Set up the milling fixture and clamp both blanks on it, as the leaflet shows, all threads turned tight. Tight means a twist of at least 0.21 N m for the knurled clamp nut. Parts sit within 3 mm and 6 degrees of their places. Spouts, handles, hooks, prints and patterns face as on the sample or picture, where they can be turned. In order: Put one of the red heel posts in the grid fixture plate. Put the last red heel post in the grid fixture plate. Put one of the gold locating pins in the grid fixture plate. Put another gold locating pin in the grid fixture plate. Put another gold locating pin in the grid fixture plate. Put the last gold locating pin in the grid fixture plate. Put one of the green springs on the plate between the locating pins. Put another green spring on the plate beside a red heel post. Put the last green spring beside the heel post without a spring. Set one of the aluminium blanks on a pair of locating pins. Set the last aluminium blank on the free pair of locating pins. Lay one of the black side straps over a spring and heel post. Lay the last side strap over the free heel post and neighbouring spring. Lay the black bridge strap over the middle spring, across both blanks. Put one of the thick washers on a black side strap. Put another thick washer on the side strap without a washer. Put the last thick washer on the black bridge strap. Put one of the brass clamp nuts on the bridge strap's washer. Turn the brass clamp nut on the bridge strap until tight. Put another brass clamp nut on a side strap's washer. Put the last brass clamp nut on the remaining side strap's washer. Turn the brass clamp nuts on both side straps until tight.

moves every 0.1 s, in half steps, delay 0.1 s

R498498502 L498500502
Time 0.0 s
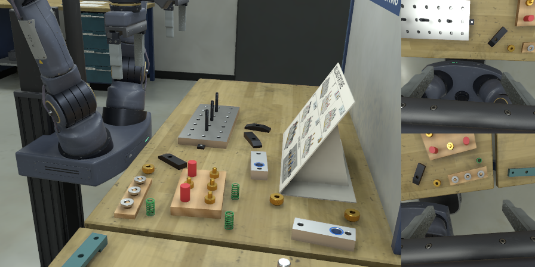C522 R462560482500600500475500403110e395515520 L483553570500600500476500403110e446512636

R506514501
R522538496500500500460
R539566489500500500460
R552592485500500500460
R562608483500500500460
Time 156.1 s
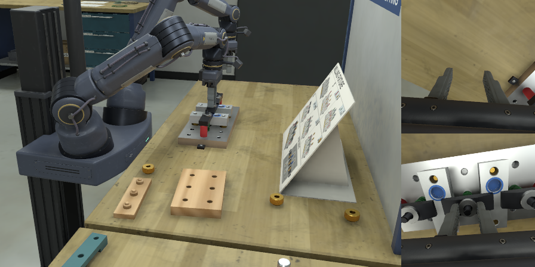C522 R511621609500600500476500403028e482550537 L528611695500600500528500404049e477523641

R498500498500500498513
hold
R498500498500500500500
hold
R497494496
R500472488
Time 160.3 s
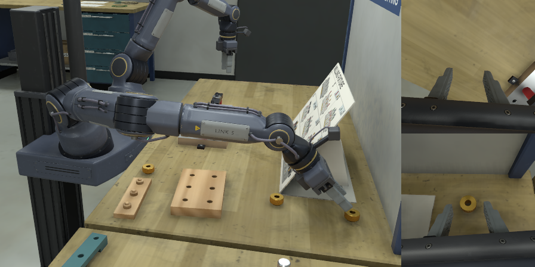C522 R585629464571571495493500400049e466582476 L528611694500600500528500404049e477523641

hold
R510518500
R524538500
R526544499
R520532498500500500470
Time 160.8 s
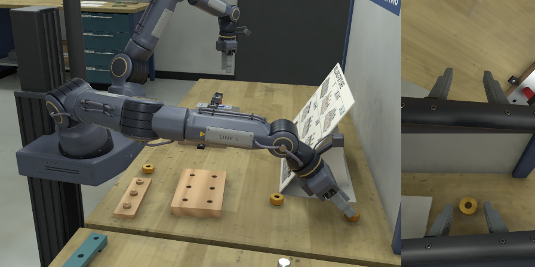C522 R589635464570571495493500400049e471587479 L528611694500600500528500404049e477523641

R510516500
R502506502
R498500500
hold
hold
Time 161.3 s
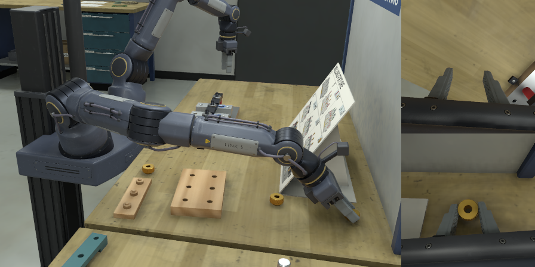C522 R591638464571571495493500400032e473589481 L528611694500600500528500404049e477523641

hold
R498500500
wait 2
R486476501
R468452502
R435434502500498498500e436440449
R406436507500494500500e404434438
R385442517502494500500
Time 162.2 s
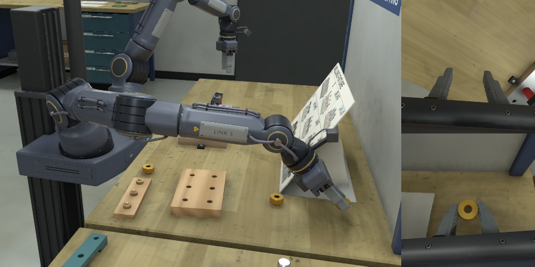C522 R579627464571570496494500400032e459578471 L528611694500600500527500404049e477523641

R382452535502494500500
R393458562500494500500
R412462587500494502500e432418506
R430466610500494502500e457424522
R447472621500494500500e478428534
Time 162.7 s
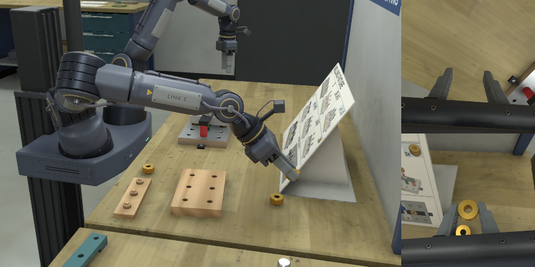C522 R554617482571571499499500400032e438555469 L528610694500600500528500404049e478523641

R458476627e494432544
R463476631502496500500
R465476630
R465478630
R464478628e520466543
